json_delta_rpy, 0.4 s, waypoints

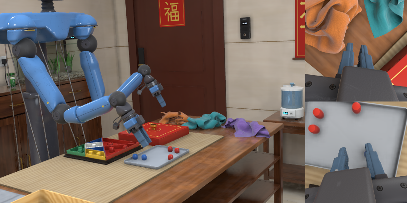R 689 -108 904, 49 17 -85, 32 -95 0, 35. L 413 454 952, 35 26 -90, 55 -83 -2, 13. Base. Camera 1698 -1468 1386, -57 80 -18, 82 57 -6

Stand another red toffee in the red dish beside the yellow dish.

{"right": {"position": {"x": 107.0, "y": 21.1, "z": -17.5}, "rotation": {"roll": -0.1, "pitch": -0.1, "yaw": -4.9}}, "left": {"position": {"x": 0.2, "y": 0.2, "z": 0.0}}}
